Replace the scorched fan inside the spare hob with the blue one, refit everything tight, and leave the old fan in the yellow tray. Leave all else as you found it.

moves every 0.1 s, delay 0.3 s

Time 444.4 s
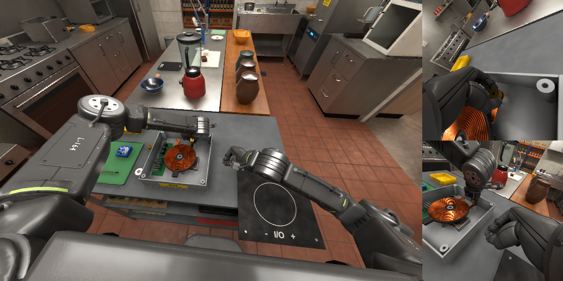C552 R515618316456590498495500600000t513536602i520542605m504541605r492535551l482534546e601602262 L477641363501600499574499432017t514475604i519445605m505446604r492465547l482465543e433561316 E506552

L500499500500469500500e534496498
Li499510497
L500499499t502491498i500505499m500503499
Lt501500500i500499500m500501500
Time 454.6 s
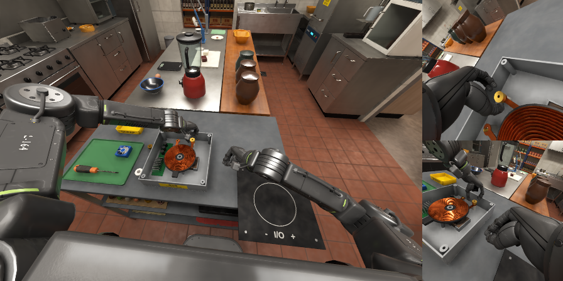C552 R515619316456590498495500600000t513536602i520542605m504541605r492535551l482534546e601602262 L477635361497600497439496421036t513485604i520437605m505436605r492466555l482467550e412549309 E506552

L499508499500550499500
L499513498500558498500
L501516498500556497500
L502515497500546497500
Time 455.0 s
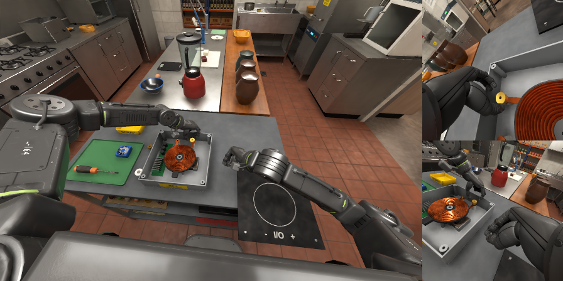C552 R515619316456590498495500600000t513536602i520542605m504541605r492535551l482534546e601602261 L477635363498600500411498454036t513485604i520437605m505436605r492466555l482467550e409557307 E506551

L502510497500529498500
hold
hold
hold
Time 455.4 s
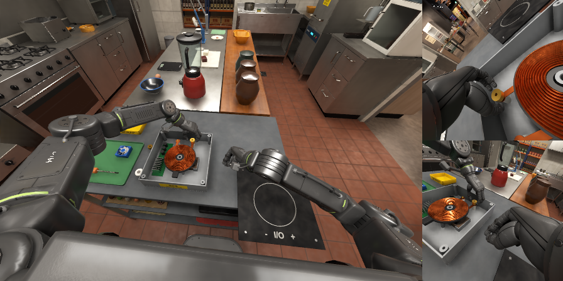C552 R515619316456590498495500600000t513536602i520542605m504541605r492535551l482534546e601602261 L477640363499600500401499511036t513485604i520437605m505436605r492466555l482467550e418570309 E506552

hold
hold
Lt500496500i500503500m500504500
Lt500490500i500509500m500510500
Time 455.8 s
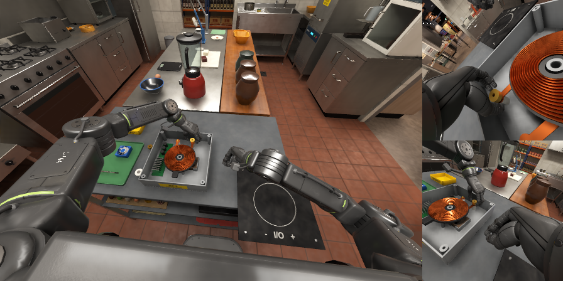C552 R515619316456590498495500600000t513536602i520542605m504541605r492535551l482534546e601602261 L477641362500600500403500523036t513485604i520437605m505436605r492466555l482467550e421572310 E506552

Lt500498500i500501500m500501500
Lt501492499i499503500m500503499r500500499l500500499
Lt500498500i500502500m500503500r499500500l500500501
Lt500496500i500504500
Lt500502500i500504500m500504500r500500501
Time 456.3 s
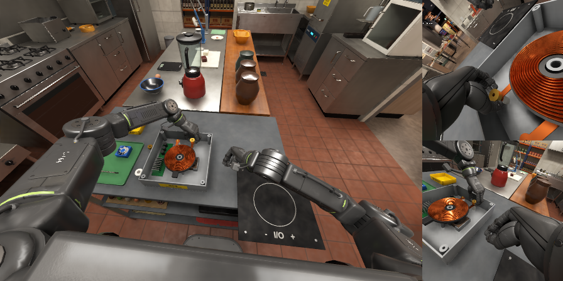C552 R515619316456590498495500600000t513536602i520542605m504541605r492535551l482534546e601602261 L477641362500600500403500523024t513479604i520442605m505443605r492466555l482467550e421572310 E506551

Lt500499500m500501500
Lt501491498i500503499m500504498r500500499l501500499
Lt501482495i499507498m499508497r500500497l501500498
L500500499500498500500t501482494m499509496
L500499499500491500500t501485495m500508497l500500498
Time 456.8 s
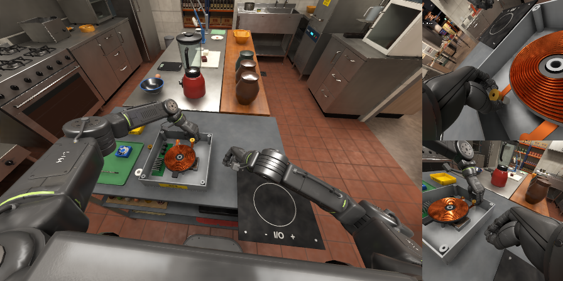C552 R515619316456590498495500600000t513536602i520542605m504541605r492535551l482534546e601602261 L477641362500600500403500523021t513479604i520445605m505444605r492467556l482467550e421572310 E506552

L500499499501481500500t501486496i499507498r500500498l500500498e484493496
L501499499501470500500r500500498
L500499499501460500500t502485496r500500498l501500498
L500499499500453500500
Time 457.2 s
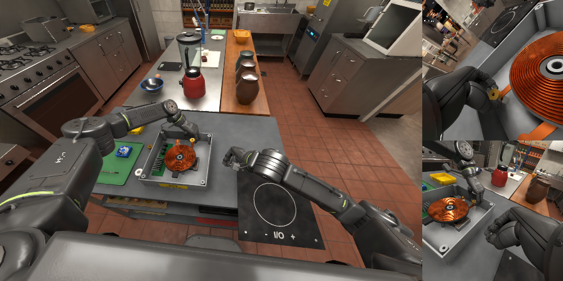C552 R515619316456590498495500600000t513536602i520542605m504541605r492535551l482534546e601602261 L477642362499600500402500518018t513476604i520445605m505446605r492467553l482467548e421572310 E506551

L500499499500450499500t502483494i498508497m499508497r500500498l500500498e484469498
L500499498500453499500t502481494i498510497m499509497r500500498
L500499497500457498500t502479493i498511497m499510497r500500498l500500498e499468504
L501500496500458498500r500499498l500499498e496492499
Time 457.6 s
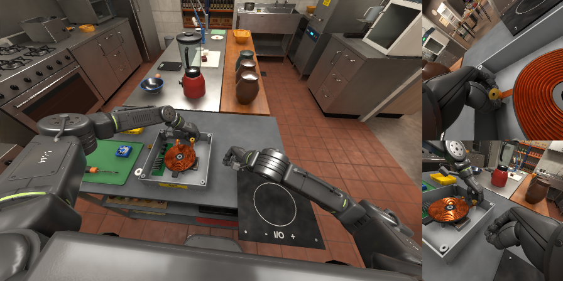C552 R515618316456590498495500600000t513536602i520542605m504541605r492535551l482534546e601602262 L477641363498600500403498475018t513476604i520445605m506446605r492467551l483467546e412567307 E506552

L502500497500454498500t503480493i498512496m500509496e492516493
L501499499501449499500t504481493
L500499500502446499500
L500499500502444500500t507481493r500499499l500499499e511526501
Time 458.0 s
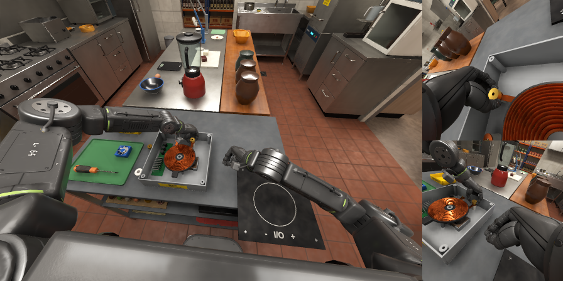C552 R515619316456590498495500600000t513536602i520542605m504541605r492535551l482534546e601602262 L476641362498600499426498432016t510475604i520445605m505446605r492466549l482466544e410557308 E506552

L500499501501443500500
L500500501500443500500t509482494e528512512
L500500501500444500500e534507515
L500499500500444500500m499512495r499499500e543496520
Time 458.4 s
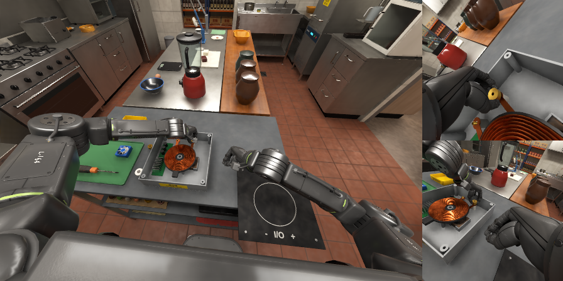C552 R515619316456590498495500600000t513536602i520542605m504541605r492535551l482534546e601602262 L477641362499600500474499403016t509474603i520445605m506444606r492466548l482465543e409566306 E506552

L501499499500444501500t506480493m499510496e549484522
L501500499499444501500e559471524
L501499499499444501500e564464521
L500499499500445501500e567463516
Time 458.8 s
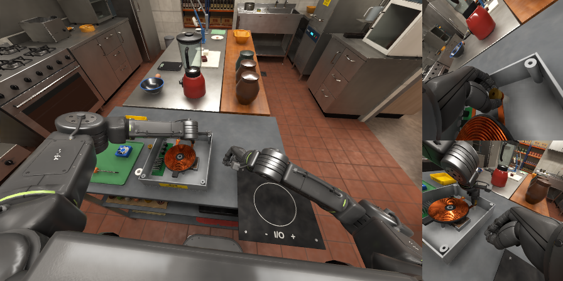C552 R515619316456590498495500600000t513536602i520542605m504541605r492535551l482534546e601602262 L477641363501600499535499406017t512475604i520445605m505447605r492465547l482465542e419569310 E506551

L500499499500446502500e567473510
L500498499500450502500e560480504
L500499499500456501500e551491501
L500499499500467500500m501508497e538495499
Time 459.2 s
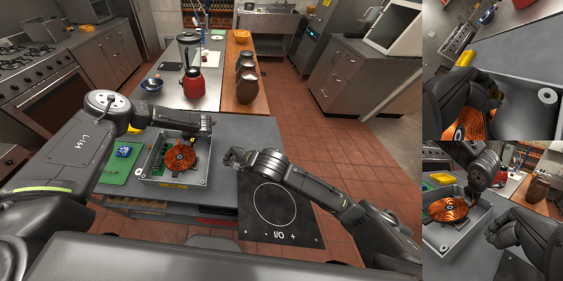C552 R515619316456590498495500600000t513536602i520542605m504541605r492535551l482534546e601602262 L477641363501600499582499442016t513475604i520445605m504447604r491464547l482465542e437559317 E506551

L500499499500479500500
Lt502488496i499507498m500504498
Lt500499500i500501500m499501500
Lt501501500i500499500m499500500
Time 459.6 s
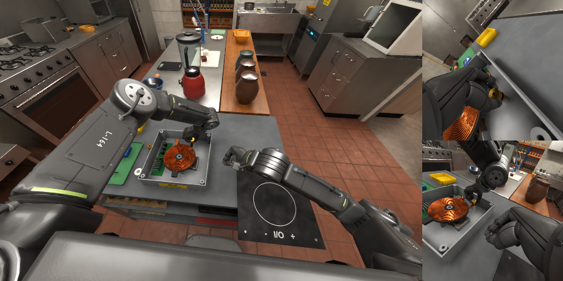C552 R515618316456590498495500600000t513536602i520542605m504541605r492535551l482534546e600602262 L476641363500600500599500483017t513475604i520445605m505447605r491464547l482465542e453553318 E506552

Lt501501500i500498500m500499500
Lt501501500i500497500m500498500
Lt501502500i500497500m500497500
Lt501508500i500493500m500491500r500501502l500501501
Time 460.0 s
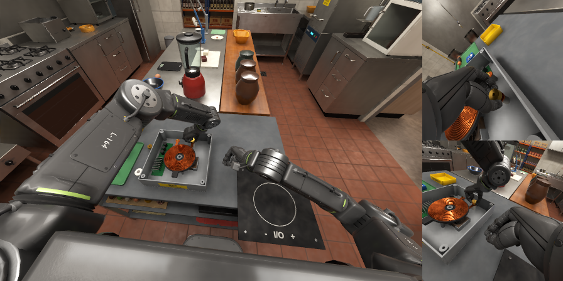C552 R515619316456590498495500600000t513536602i520542605m504541605r492535551l482534546e601602262 L476641363500600500599500489020t512478604i520444605m504446605r491464547l482465542e456553318 E506551

Lt500507500i500495500m501492500r500501503l501502504
L500499499l500501503
Lr500501505l501501505
L500497499500505500500i500499500
L500491499500516500500r500501504l501501503
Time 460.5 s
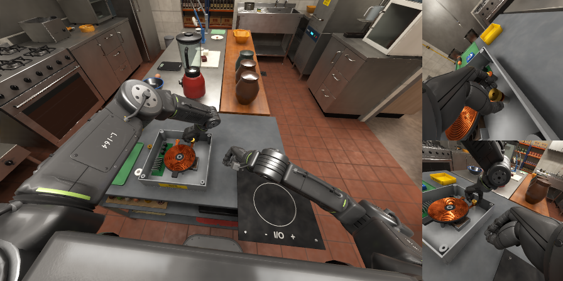C552 R515619316456590498495500600000t513536602i520542605m504541605r492535551l482534546e601602262 L477641362500600500599500489032t513483604i520438605m504439605r491465549l482466544e456553317 E506551

L499486499500531500500
L498482498500548500500r500500502l500500501e468471500
L498483498500561500500l500500501e453475498
L500486498499569499500e438487495
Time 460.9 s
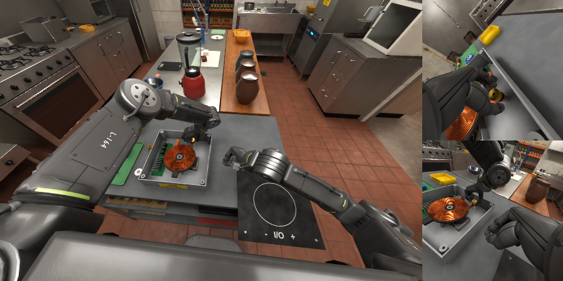C552 R515619316456590498495500600000t513536602i520542605m504541605r492535551l482534546e601602261 L477640362500600500599500484036t513486604i520437605m505437605r491466554l482467548e455552317 E506552

L501490498499572499500t500499500e428505491
L501494498500573499500e419520484
L500496498501573499500e425524480
L499497499502574499500e434521477
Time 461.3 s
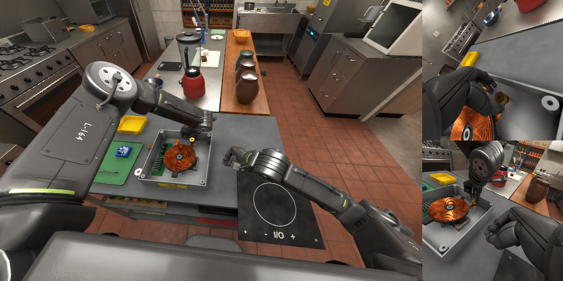C552 R515618316456590498495500600000t513536602i520542605m504541605r492535551l482534546e600602262 L476635363500600499573500431036t513486604i520436605m505437605r491466555l482467550e442543317 E506552

L498497499502572499500e450513478
L498499499501567499500e468503484
L498499499501562499500e488489493
Re500499501 L499499501501553498500e498491499
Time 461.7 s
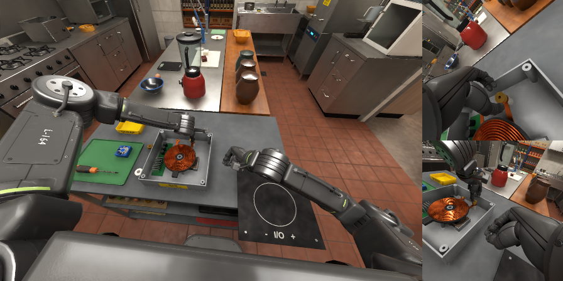C552 R515619316456590498495500600000t513536602i520542605m504541605r492535551l482534546e601602262 L477634362499600498500498400036t513485604i520436605m505437605r491466556l482467550e419549312 E506552

L500499503502544498500e497505498
L501500504502538498500
L500501502502536498500e490544493
L499505500501543499500
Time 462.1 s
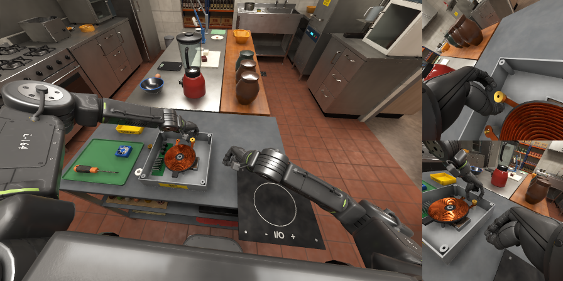C552 R515619316456590498495500600000t513536602i520542605m504541605r492535551l482534546e601602262 L477635361498600498434497425036t513485604i520436605m505437605r491466556l482467550e412548309 E506551

L498510499500554499500
L499514498500558498500
L501517498500553497500
L502513497500539497500
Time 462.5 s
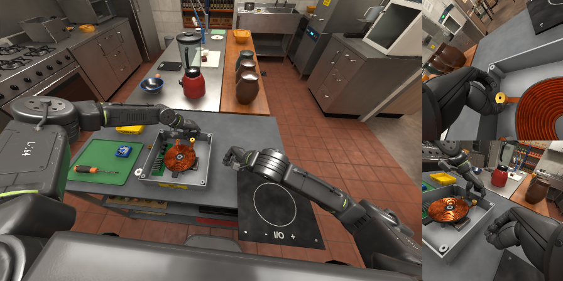C552 R515619316456590498495500600000t513536602i520542605m504541605r492535551l482534546e601602262 L477635363498600500409498458036t513485604i520436605m505437605r491466556l482467550e410558307 E506551

L502508497
hold
L500500498501504500500
hold
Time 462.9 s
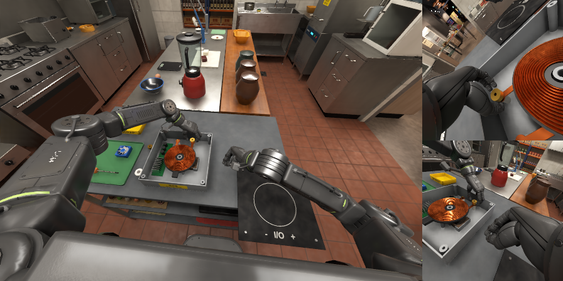C552 R515619316456590498495500600000t513536602i520542605m504541605r492535551l482534546e601602261 L477640363499600500401499514036t513485604i520436605m505437605r491466556l482467550e418571309 E506552

hold
hold
hold
Lt499494500i500505500m500506500
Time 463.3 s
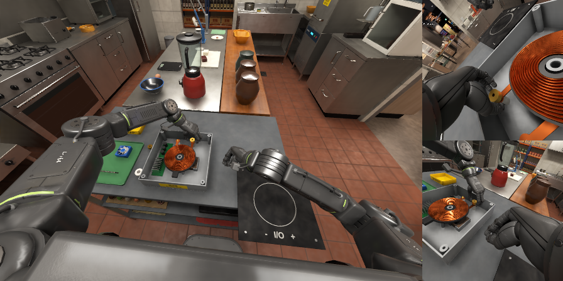C552 R515619316456590498495500600000t513536602i520542605m504541605r492535551l482534546e601602262 L477641362500600500403500523036t513485604i520436605m505437605r491466556l482467550e421572310 E506552

Lt499489500i500511500m500511500
Lt500496500i500501500m500501500
Lt501489497i499505499m500504498r500500498l500500499
Lt500501500i500503500m500504500r501500500l500500501
Li500504500m500504500
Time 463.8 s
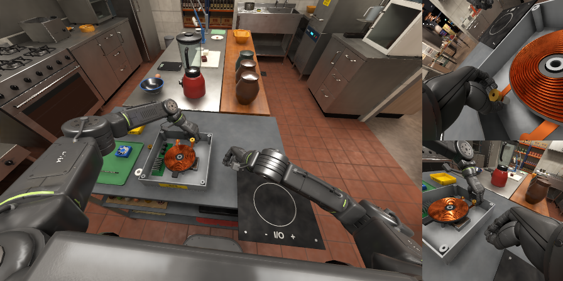C552 R515619316456590498495500600000t513536602i520542605m504541605r492535551l482534546e601602262 L477641362500600501403500524023t512479605i520443605m505443605r491466556l482467550e421572310 E506552

Lt500500501i500499500m500499500r500500501l500500501
Lt501489497i500501499m500501498r500500499l500500499
Lt502481494i499506498m500506497r500500497l501500498
Lt502478492i499509498m500508497
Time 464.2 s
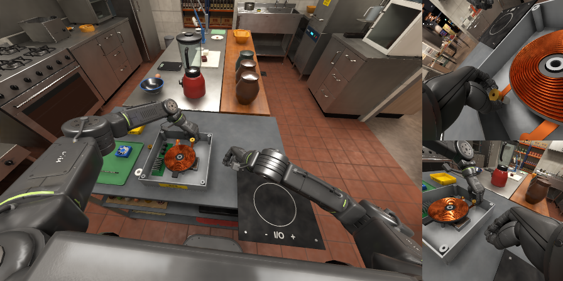C552 R515619316456590498495500600000t513536602i520542605m504541605r492535551l482534546e601602262 L477641362500600501403500524021t512479605i520445605m505445605r492466555l482467550e421572310 E506551

L501499499500495500500t502481493m500508497l501500498
L501499498500487500500t502480493i499510497m500509497r500500498l501500498
L501499498500476500500r500500498e482493495
L501499498500466500500r500500498l500500498
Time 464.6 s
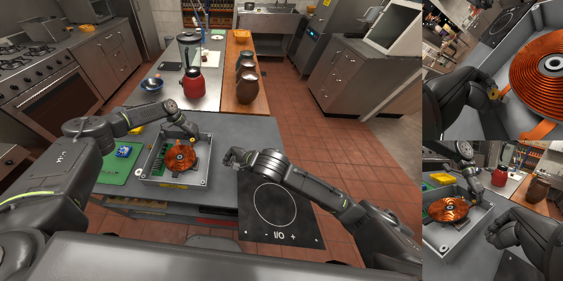C552 R515619316456590498495500600000t513536602i520542605m504541605r492535551l482534546e601602261 L477641362500600501403500523018t513475604i520445605m505445604r492466553l483467549e421572310 E506551

L501499499500457500500r499500498l500500498
L500499499500451500500
L501499499500451500500r500500498l500500498e490465501
L501499498500454499500e497462504
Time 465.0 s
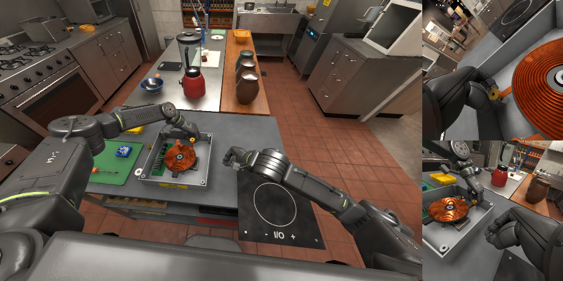C552 R515619316456590498495500600000t513536602i520542605m504541605r492535551l482534546e601602262 L477641363499600500400499496017t512475604i520446605m505446604r492467551l483467546e416570308 E506552

L501499497500458498500e499476503
L502500497500457498500e495501497
L501500498500453498500t505481493i498510497r499499499l500499499
L501499499501448499500
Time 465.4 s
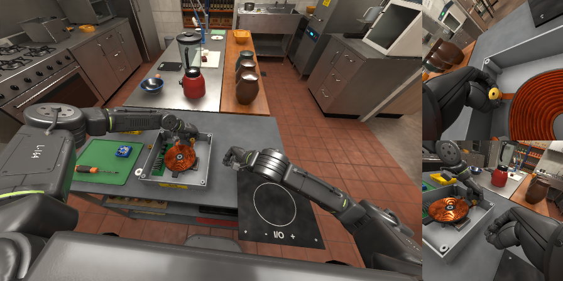C552 R515619316456590498495500600000t513536602i520542605m504541605r492535551l482534546e601602262 L477641363497600500416498446017t511475604i520445605m505446604r492467549l482467544e411560308 E506551

L500499500502445499500
L500499501502443500500t509482494r500499499l500499499
L500500501501443500500e525517510
L500500501500443500500
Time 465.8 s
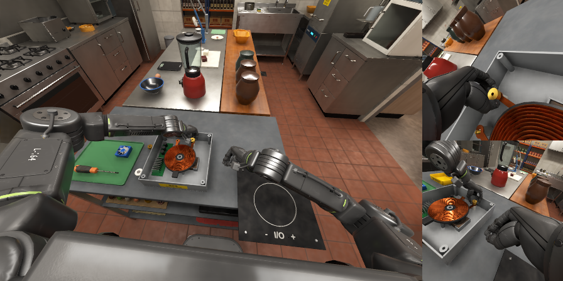C552 R515619316456590498495500600000t513536602i520542605m504541605r492535551l482534546e601602262 L477641362499600499452498412016t509474603i520445605m506444605r491466548l482466544e409562306 E506551

L501500500499444500500e539502518
L501499499499444500500e545491521
L501500499499444501500t506480493r500499500l500499500e554478524
L501500499500444501500e563467524
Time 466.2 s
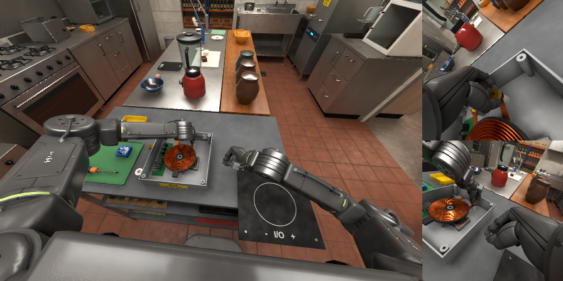C552 R515619316456590498495500600000t513536602i520542605m504541605r492535551l482534546e601602262 L477641363500600500511500401017t512475604i520445605m505446604r492465547l482466543e414569308 E506552

L500499499500444502500e568462520
L500499500500445502500e569468514
L500499500500447501500e563475507
L500499500500452501500e557487503
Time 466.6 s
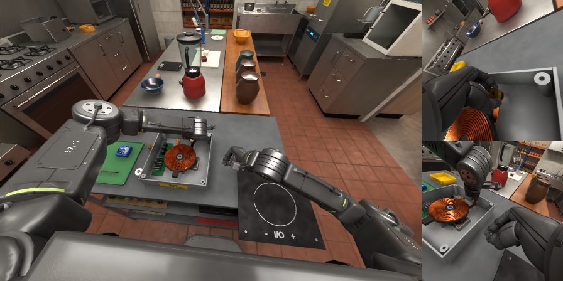C552 R515619316456590498495500600000t513536602i520542605m504541605r492535551l482534546e601602262 L477641363501600499565499424017t512474604i520445605m505446604r492464547l482465543e429564315 E506552

L500499500500460500500e547492500
L500499500500472500500
Lt504483494i498510497m500507497
L500499499499493500500t502493498i499504499m500503499
